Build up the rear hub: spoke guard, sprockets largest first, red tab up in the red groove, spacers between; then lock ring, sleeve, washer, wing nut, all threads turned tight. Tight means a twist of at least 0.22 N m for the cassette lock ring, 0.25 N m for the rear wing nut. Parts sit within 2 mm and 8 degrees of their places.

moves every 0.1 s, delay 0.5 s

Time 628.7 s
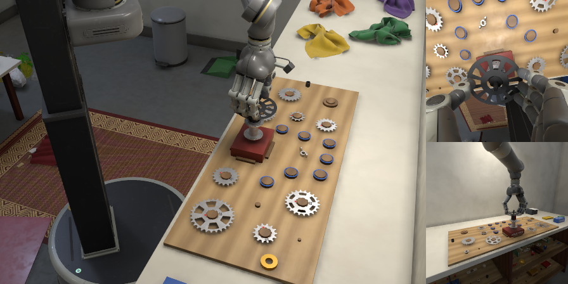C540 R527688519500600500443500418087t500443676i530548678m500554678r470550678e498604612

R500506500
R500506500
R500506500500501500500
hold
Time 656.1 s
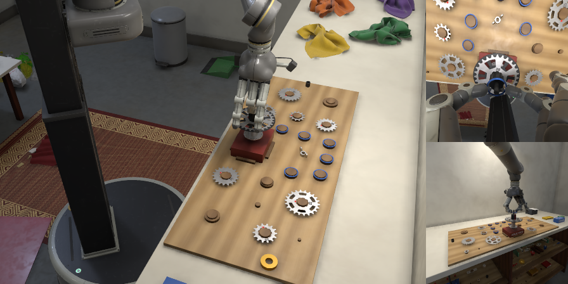C540 R527692519500600500471500404032t500471658i530608668m500526661r470609669e499599611

R501504502
R500505502
R500505501
R500505500
R500506500
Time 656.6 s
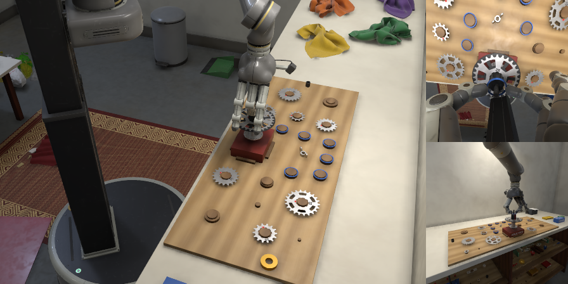C540 R527693519500600500470500404032t500471658i530608668m500526661r470609669e498600612

hold
R500503501
hold
hold
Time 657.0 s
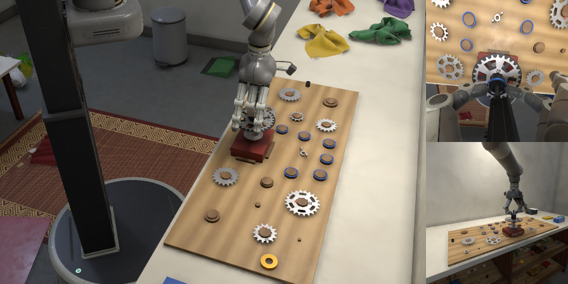C540 R527694520499600499470499405032t500471658i530608668m500526661r470609669e498602612

R500508500
R500514500
R501516501
R500514501i500499501m500494497r500499501
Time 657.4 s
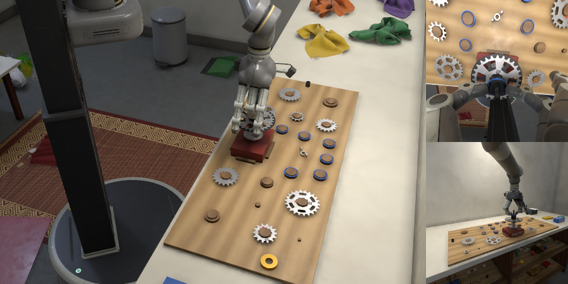C540 R527696520499600499470499405032t500471658i530608668m500526661r470609669e498602612

R500511501i500497502m500493497r500496502
R500508500t500504498i500496503m500492496r500495503
Ri500494504m500491496r500495503
R500502501i500493504r500493504
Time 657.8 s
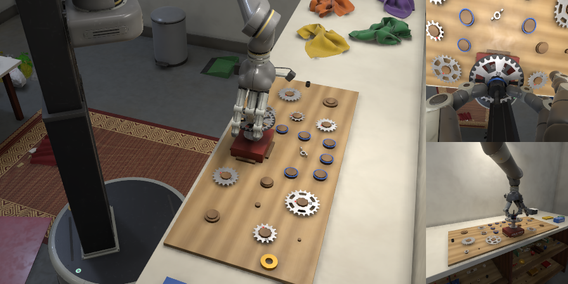C540 R527700520499600499470499405032t500471658i530608668m500526661r470609669e499605611

Ri500493504m500492497
hold
Rt500503499i500498501m500494498
Rt500501499i500501499m500498499r500501499
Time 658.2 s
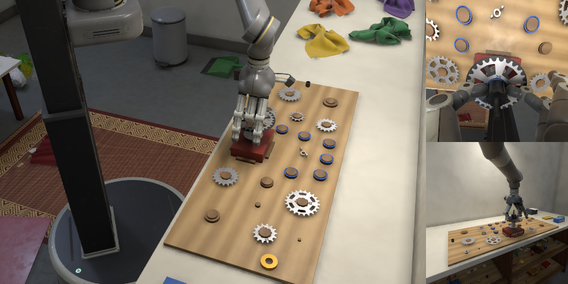C540 R527703520499600499470499405032t500471658i530605671m500526660r470605671e499607611

R500501501t500499500i500503498m500501500r500502499
R500499501t500497500m500502500
R500496501t500496500i500502499m500504500
R500488500t500495500m500505500
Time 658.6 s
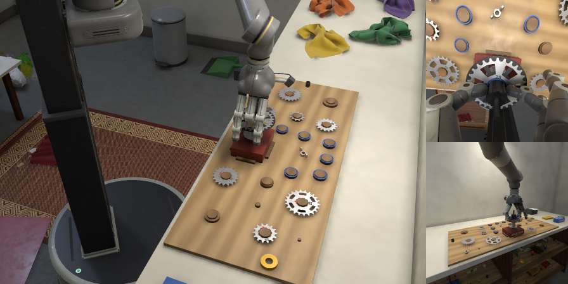C540 R527703520499600499470499405032t500471658i530598675m500526660r470599674e499607611

R500482500t500494500i500511494m500507500r500511493e499489502
R500488500i500515491m500505500r500516490
Ri500516489r500516489
Ri500514490r500514490
R500501501i500510492r500509493
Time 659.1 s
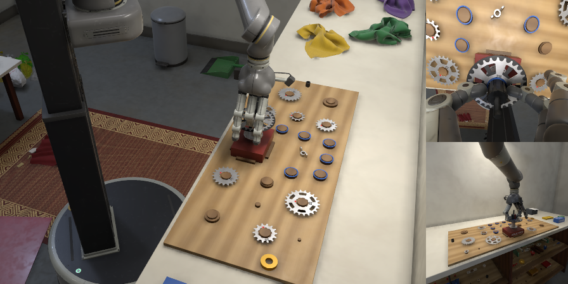C540 R527701520499600499470499405037t500468658i530601673m500529660r470601673e499605611

hold
Rt500494507i500497502m500506506r500498502
Rt500477518i500488509m500524516r500485511
Rt500458520i500478514m500543518r500480514
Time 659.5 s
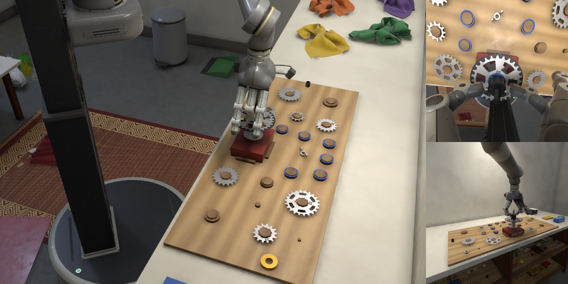C540 R527697520500600499470499405047t500464658i530616664m500534660r470616664e498603612

Rt500452512i500481511m500548511r500473515
Ri500489506r500479511
Ri500498500
Rt500492498m500504500
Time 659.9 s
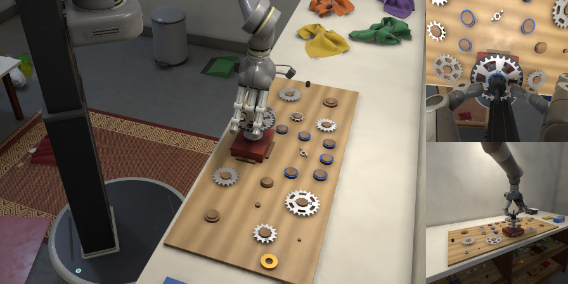C540 R527697520499600499470499405054t500461661i530619662m500538663r470622660e498603612

Rm500501500
R500500500t500502499i500496498m500495500r500495500
R500497500t500511500i500488498m500488500r500488500
R501492501t500511500i500488498m500488500r500489500
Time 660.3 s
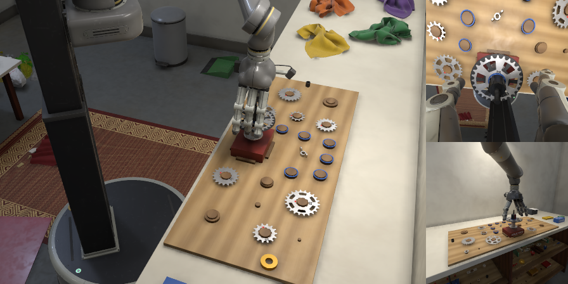C540 R527697520499600499470499405152t500412677i530592679m500588678r470594676e498603612

R501483503500499500500t500510499m500489499r500489499
R501476506500498500500t500508499i500492498m500489499r500489499
R503473512500498500500t500507500i500490500m500489500r500489500
R504474520500498501500t500506500i500489500m500488500r500488500e487484515
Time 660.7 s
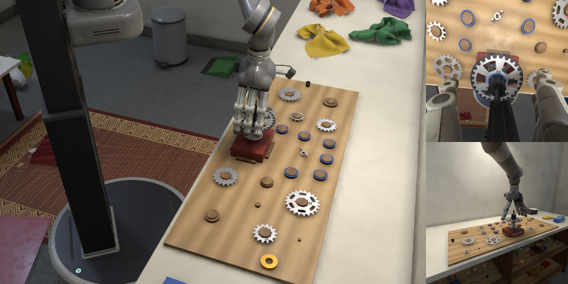C540 R527696520499600499470499405152t500410676i530588681m500587678r470588678e498603612

R506477528500498501500t500507500i500488500m500487500r500487500e482488521
R508482534500498500500t500508500i500489500m500488500r500488500e479487522
R509487537500497500500t500508499i500489500m500489500r500488500e477490523
R509492538t500509499i500490500m500494500r500495500e478495521
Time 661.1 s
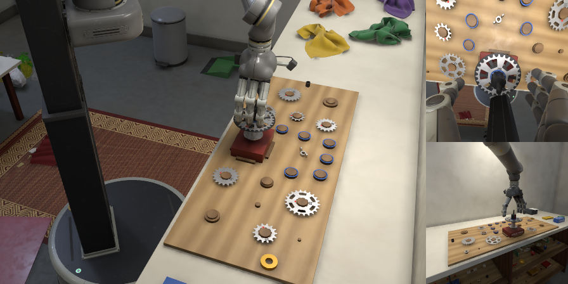C540 R527688522500600499472499404126t500422676i530574678m500572678r470572678e496594614

R509498537501498500500t500509500i500495500m500496500r500495500e480499519
R508505534501498500500t500510500i500496500
R507514529500498500500t500506500i500500499m500499500r500499500
R506521526500498500500t500502500i500497500m500497500r500497500
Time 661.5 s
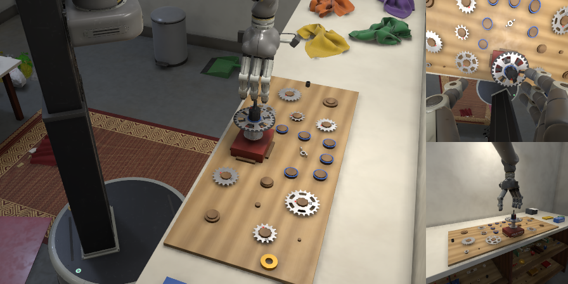C540 R530678535500600499475499403104t500430676i530561678m500557678r470558678e487590624

R505529522501498500500t500502500i500499500m500499500r500499500
R504536518501497500500t500505500i500499500e495525505
R503540514t500502500i500499500e495530505
R502541511500498500500t500504500i500497500m500498500r500498500
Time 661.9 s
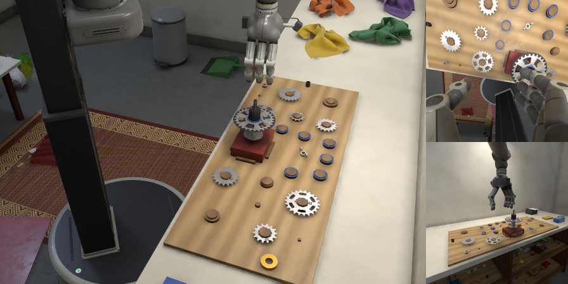C540 R534678550500600499478499403090t500440676i530554678m500553678r470553678e479592632

R502541507500498499500t500501500i500499500m500500501r500499500
R501542504500498499500t500504500i500498500m500498500r500498500
R500539503500498499500t500502500i500501500m500501500r500501500e498526498
R500534502500498499500e498525497
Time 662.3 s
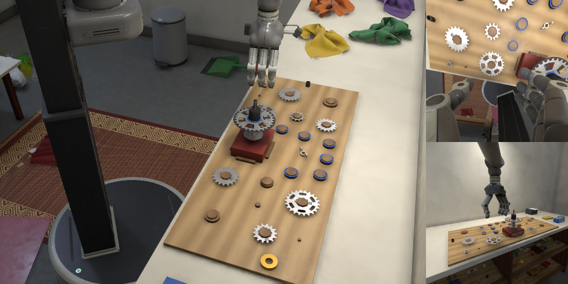C540 R536691559499600499481499402085t500443676i530552678m500551678r470552678e476603635

R500527501e498520497
R500520500e499513498
R500511500e499507499
hold
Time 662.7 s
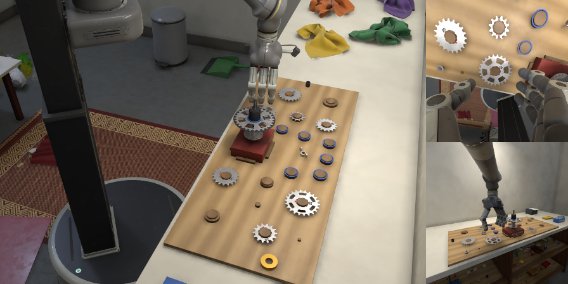C540 R537709562499600499484499401082t500445676i530551678m500550678r470550678e475615635

hold
hold
R500506500
R500511500501500500500
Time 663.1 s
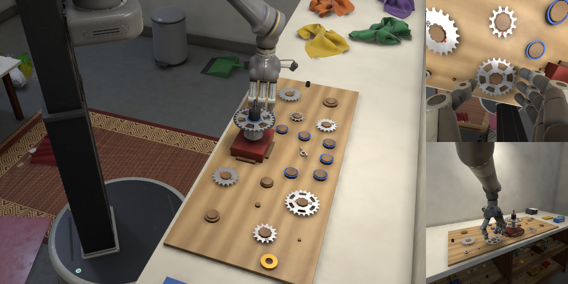C540 R537720562500600499486499401082t500446676i530551678m500551678r470551678e475622634

R500511500
R500508500
R499505501
hold
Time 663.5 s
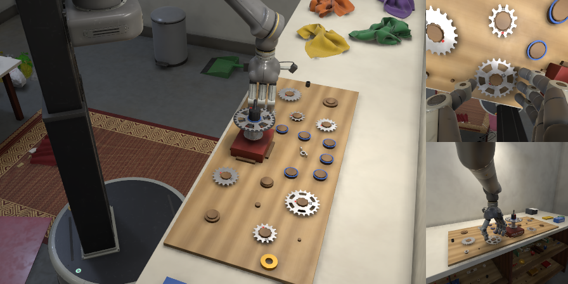C540 R537720562500600499486499401082t500446676i530551678m500551678r470551678e474622634

hold
hold
Rt500508500i500492500m500492500r500492500
R500503500t500512500i500488500m500488500r500488500
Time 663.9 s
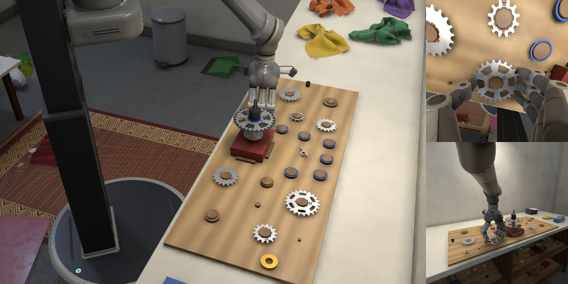C540 R537724562500600500486500401082t500446676i530551678m500551678r470551678e475624633

Rt500512500i500488500r500488500
Rt500512500i500490500m500494500r500490500
Rt500500499i500495500m500500501r500499500
Rt500506499i500498500m500497500r500497500
Rt500512498i500494499m500494500r500494499
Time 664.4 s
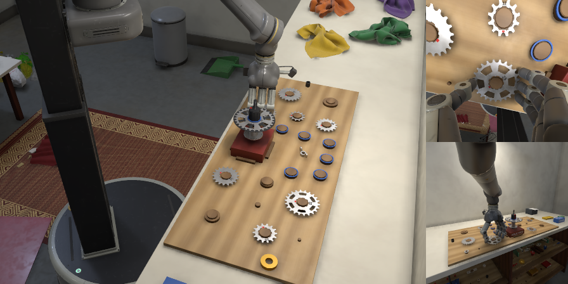C540 R537724562500600500486500401079t500448676i530548678m500550678r470548678e475624633

Rt500518497i500492498m500491499r500491498
hold
hold
hold
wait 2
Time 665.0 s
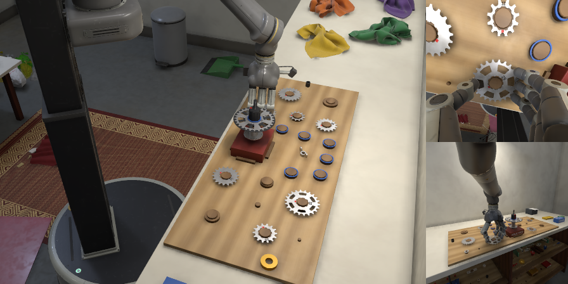C540 R537724562500600500486500401073t500451676i530541678m500548678r470542678e475624633

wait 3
R500501501
R500500501
R500497501
R500494500
R500487500500497500500
R500476499500493500500e501483503
R500464498500490500500e501476504
R499456495500489501500
R498452490500488501500
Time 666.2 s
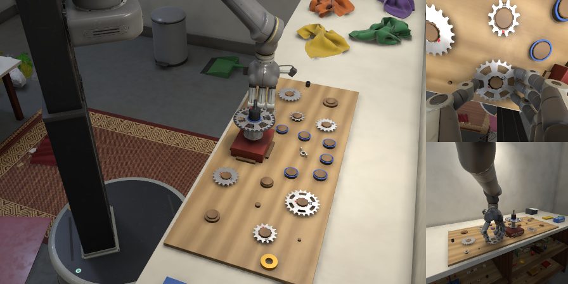C540 R537722562500600500486500401073t500451676i530541678m500548678r470542678e475622633

R497452485500489501500
R496455480500489500500e510461491
R494458473500489500500e512464488
R493464465500489501500e517466482
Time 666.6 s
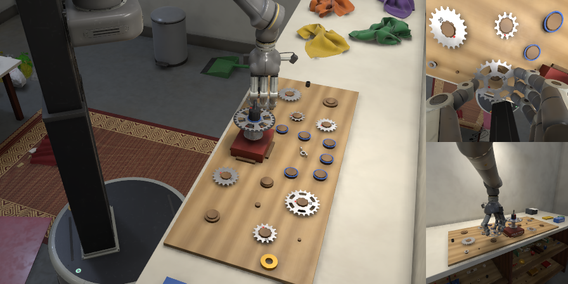C540 R536707561500600500499500400073t500451676i530541678m500548678r470542678e476612635

R492471459500489501500
R490478455500489501500
R491482454500489501500
R491491457499489501500e522485470
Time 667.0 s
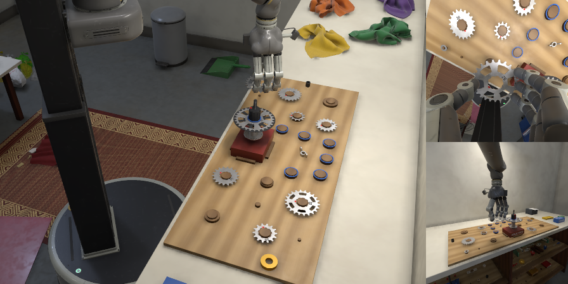C540 R534686552501600500517500401073t500451676i530541678m500548678r470542678e480594632

R492502464499489500500e518493475
R494513474499489500500e516502478
R496523483499489500500
R498527491499491500500
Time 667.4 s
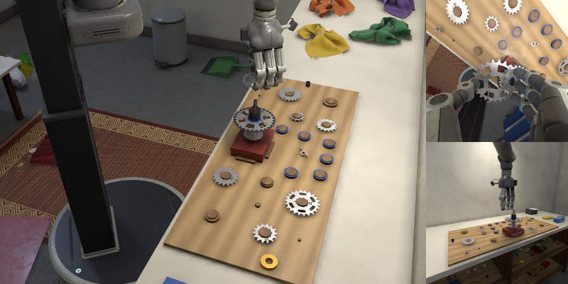C540 R530675533500600501534501406073t500451676i530541678m500548678r470542678e490581619

R499526496
R500518500
R500508501
R500502501
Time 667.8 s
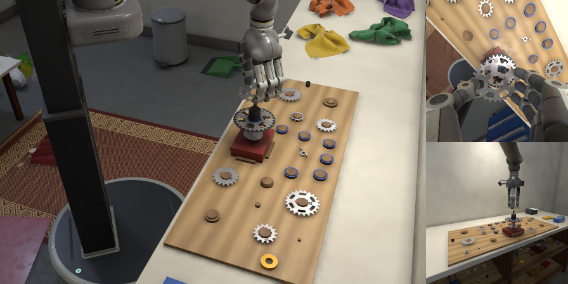C540 R527680520500600500550500413073t500451676i530541678m500548678r470542678e497581609

hold
hold
R500502501
R500504501500501500500
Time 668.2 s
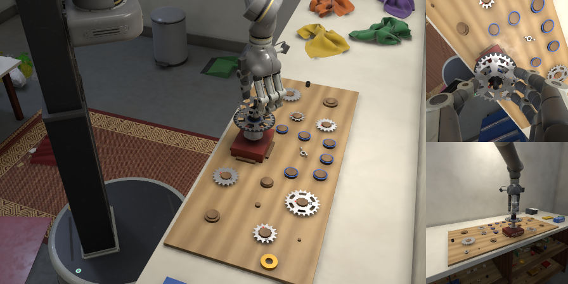C540 R527688519500600500553500415073t500451676i530541678m500548678r470542678e499585608

R501505501
R501505500
R500506500
R499506500
hold
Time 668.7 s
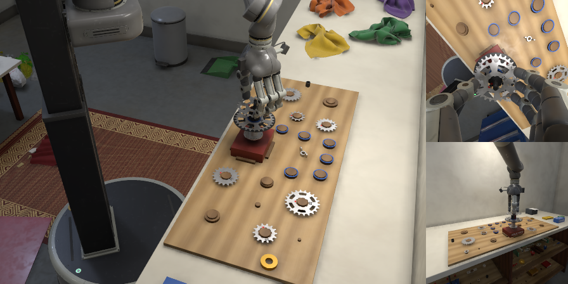C540 R527688519500600500552500415073t500451676i530541678m500548678r470542678e499585608

hold
R501501501
hold
hold
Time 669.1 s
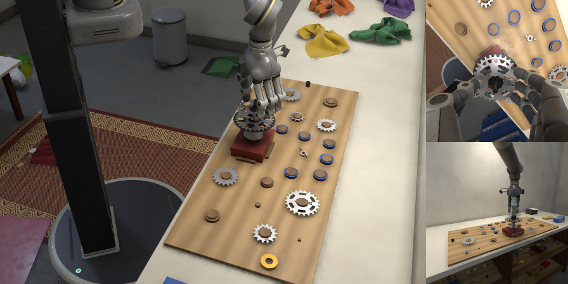C540 R527690519500600500552500415073t500451676i530541678m500548678r470542678e499587608

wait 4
R501507501e501506500
R501513501e502509499
R501515501e502510499
R500513501e502508498
R500510501e501507500
R501507501
